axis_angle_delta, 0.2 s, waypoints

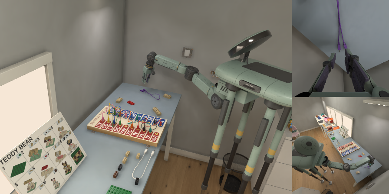R 954 70 887, 20 1 -98, 7 100 2, 26. Base. Camera -531 1322 1749, 67 -57 -47, -62 -78 7

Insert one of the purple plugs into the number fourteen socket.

position: 0.3 -0.3 -2.8; rotation: -0.38 -0.78 0.50 4.3
base: 0.0 0.0 0.0
